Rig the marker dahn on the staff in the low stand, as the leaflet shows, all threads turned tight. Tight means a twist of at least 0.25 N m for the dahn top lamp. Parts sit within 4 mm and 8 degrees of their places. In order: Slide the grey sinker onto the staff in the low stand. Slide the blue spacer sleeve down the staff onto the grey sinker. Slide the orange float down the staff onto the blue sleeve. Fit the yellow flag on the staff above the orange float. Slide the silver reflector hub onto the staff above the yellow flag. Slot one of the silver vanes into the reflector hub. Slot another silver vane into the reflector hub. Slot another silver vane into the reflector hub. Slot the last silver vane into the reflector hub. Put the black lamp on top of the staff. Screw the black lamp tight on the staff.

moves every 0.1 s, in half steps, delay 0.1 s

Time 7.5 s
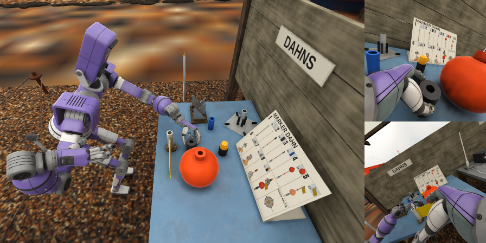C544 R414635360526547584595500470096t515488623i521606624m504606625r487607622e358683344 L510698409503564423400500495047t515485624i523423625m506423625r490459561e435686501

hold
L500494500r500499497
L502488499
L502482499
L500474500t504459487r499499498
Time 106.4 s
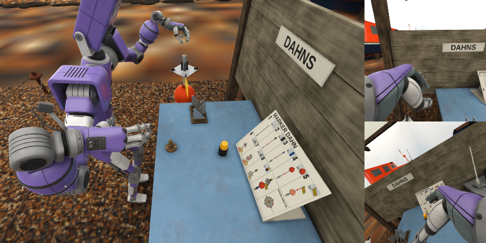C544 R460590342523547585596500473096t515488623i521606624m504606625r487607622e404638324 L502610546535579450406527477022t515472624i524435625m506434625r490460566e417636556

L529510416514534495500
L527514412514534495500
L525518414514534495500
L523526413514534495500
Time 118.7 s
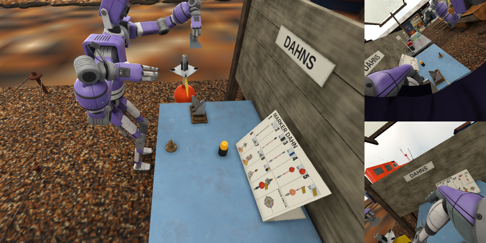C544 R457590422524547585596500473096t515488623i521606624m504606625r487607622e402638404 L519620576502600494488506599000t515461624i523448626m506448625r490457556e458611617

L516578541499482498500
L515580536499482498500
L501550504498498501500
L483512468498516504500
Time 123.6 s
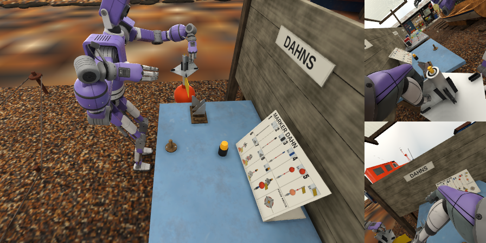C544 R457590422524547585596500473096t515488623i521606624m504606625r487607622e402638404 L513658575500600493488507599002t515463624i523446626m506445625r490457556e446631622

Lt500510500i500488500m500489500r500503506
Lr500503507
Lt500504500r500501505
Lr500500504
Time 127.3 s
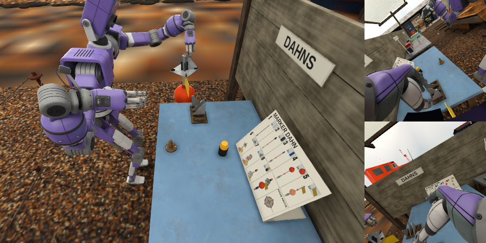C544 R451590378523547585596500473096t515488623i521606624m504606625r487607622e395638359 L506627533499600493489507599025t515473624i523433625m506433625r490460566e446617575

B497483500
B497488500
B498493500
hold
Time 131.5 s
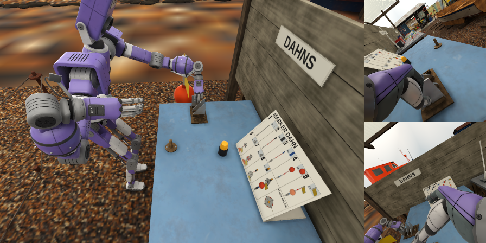C544 R450590371523547585596500473096t515488623i521606624m504606625r487607622e394638353 L521694501501600492497508600010t515466624i524443626m507441625r490460566e452639542

Lt500497500i500506499m500505500
Lt500496500i500504500m500505500
Lm500505500
Lt500496499i499501499m500501499
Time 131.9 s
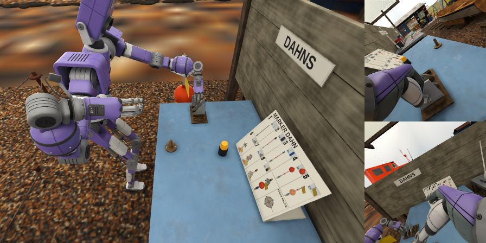C544 R450590371523547585596500473096t515488623i521606624m504606625r487607622e394638353 L521694501501600492497508600001t515464624i524448626m507447625r490460566e452639542

Lt501490496i498505497m499503497r500500497
Lt502482493i498508496m499506496
Lt502483493i498509496m499507496r500500497
Li498510496m500508497r500500497
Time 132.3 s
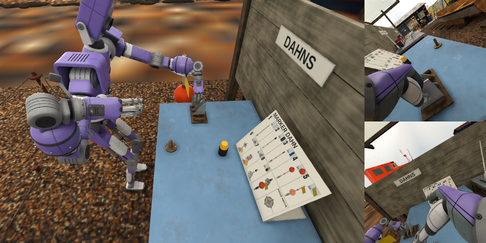C544 R450590371523547585596500473096t515488623i521606624m504606625r487607622e394638353 L521694501501600492497508600000t515461623i524448625m506448624r490460563e452639542

hold
Lr500500497
Lr500499497
hold
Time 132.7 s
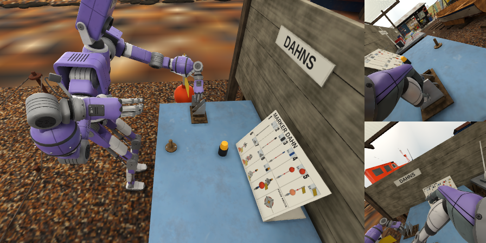C544 R450590371523547585596500473096t515488623i521606624m504606625r487607622e394638353 L521694501501600492497508600000t516461623i524449625m507448625r490460560e452639542

L500498500r500499497
L500484500
L502468499e500488517
L502450499r500499499e503482520
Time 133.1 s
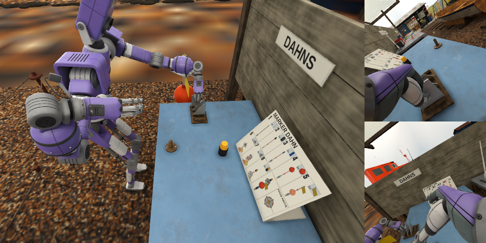C544 R450590371523547585596500473096t515488623i521606624m504606625r487607622e394638353 L521691501501600492497508600000t516461623i524449625m507448625r490459557e453638543

L500438500499500498500
L501418502500498497500
L500418510502494496500
L499446526504484489500
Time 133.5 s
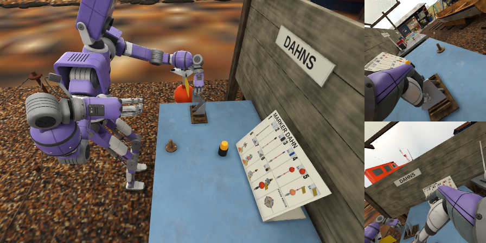C544 R450590371523547585596500473096t515488623i521606624m504606625r487607622e394638353 L522677501503600493496507600000t516461623i524449625m507448625r490458556e452634549

L500486540504474482500
L500508547504470479500
L500514547504470479500
L500516547506470481500
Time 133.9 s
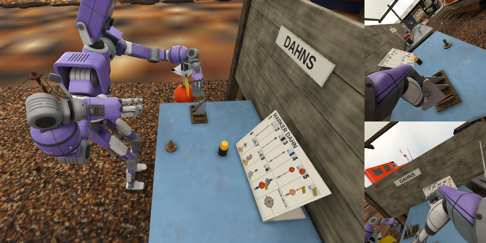C544 R450590372523547585596500473096t515488623i521606624m504606625r487607622e394638353 L522674510516599498478505597000t516461623i524449625m507448625r490458556e443638560

L501512549506470481500
L503502550506468481500
L502494553507466482500
L502480556505466486500
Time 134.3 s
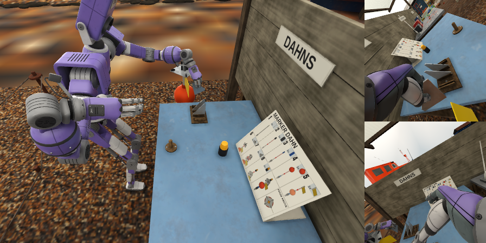C544 R450590371523547585596500473096t515488623i521606624m504606625r487607622e394638353 L523675521529595508457506590000t516461623i524449625m507448625r490458556e433640568

L504468559504466489500
L507456562504466489500
L506446565504464492500
L506434565502464496500
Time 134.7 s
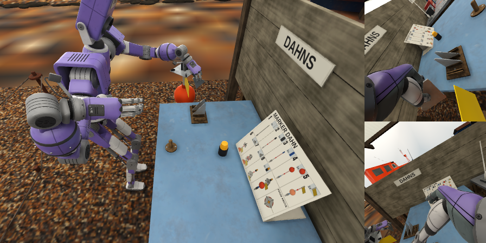C544 R450590371523547585596500473096t515488623i521606624m504606625r487607622e394638353 L524669532533593517439507579000t516461623i524449625m507448625r490458556e429639573

L506426565502464499500
L507420567502462499500
L507422570502462499500
L507426572500464500500
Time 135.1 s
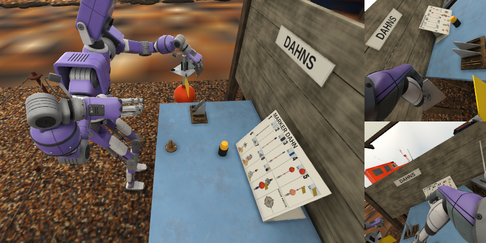C544 R450590371523547585596500473096t515488623i521606624m504606625r487607622e394638353 L526652548529592528418508557000t516461623i524449625m507448625r490458556e429631578

L507434577500464500500e510464510
L510446580500462500500e509466508
L509458583498462501500
L506470585496464501500
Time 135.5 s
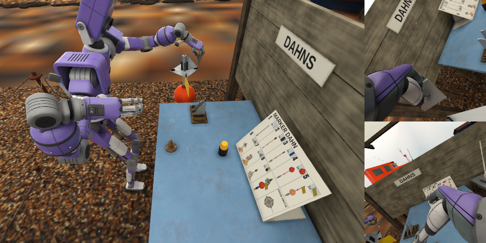C544 R450590371523547585596500473096t515488623i521606624m504606625r487607622e394638353 L527640563521592534407508536000t516461623i524449625m507448625r490458556e430626579

L503478588493464500500
L488482584490464500500
L469484578486468501500
L439484563478474501500
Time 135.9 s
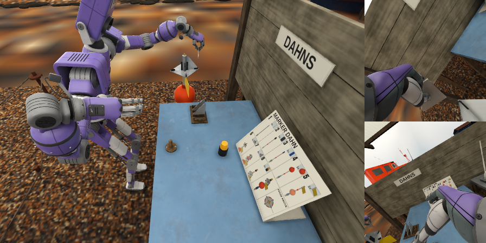C544 R450590371523547585596500473096t515488623i521606624m504606625r487607622e394638353 L526634583511594532401509507000t516461623i524449625m507448625r490458556e429621581

L416488545470480500500
L406490528469486498500
L408494517469490498500
L426508501474494499500
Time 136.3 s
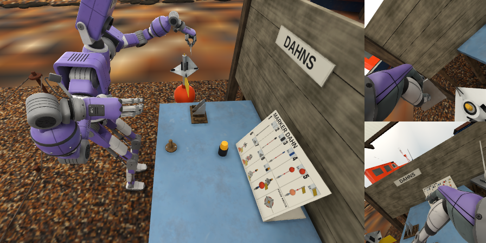C544 R450590372523547585596500473096t515488623i521606624m504606625r487607622e394638353 L511632591508598516401509492000t516461623i524449625m507448625r490458556e417619588

L452524489483498500500
L477532482e457482512
L494528485496500501500
L500518490
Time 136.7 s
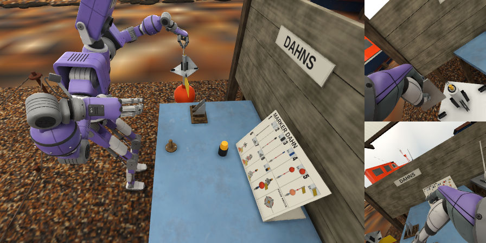C544 R450590371523547585596500473096t515488623i521606624m504606625r487607622e394638353 L499636589508600503401509488000t516461623i524449625m507448625r490458556e401615594

hold
hold
hold
L499504498503498500500
L500508497503496500500
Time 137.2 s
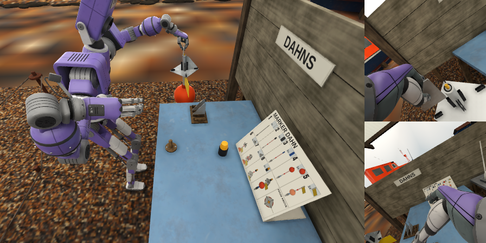C544 R450590371523547585596500473096t515488623i521606624m504606625r487607622e394638353 L499638588508600502401508488000t516461623i524449625m507448625r490458556e401615594

L499510496504496502500
L499510496503496500500
L500510497
L500512500
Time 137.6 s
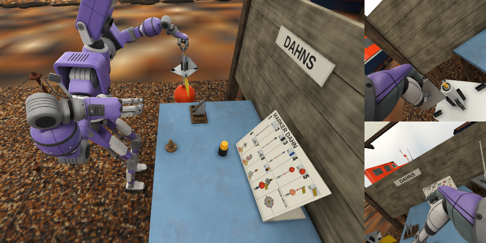C544 R450590371523547585596500473096t515488623i521606624m504606625r487607622e394638353 L499640587507600505401508485000t516461623i524449625m507448625r490458556e401615594

L500512500
L500510500
hold
L500502500
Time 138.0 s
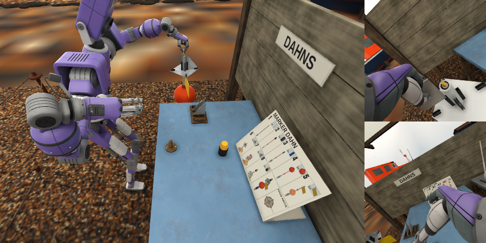C544 R450590371523547585596500473096t515488623i521606624m504606625r487607622e394638353 L499643587507600505401508485000t516461623i524449625m507448625r490458556e400615594

Lt502484494i497510495m498507496r500499500
hold
L500502500
L502512499
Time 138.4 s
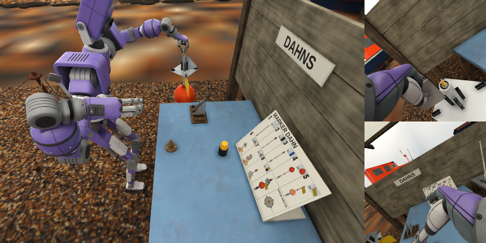C544 R450590371523547585596500473096t515488623i521606624m504606625r487607622e394638353 L499643587508600505401508485000t516462624i524449625m506448624r490457556e400616594

L500524497
L499536498501500502500
L500542500
L500538500
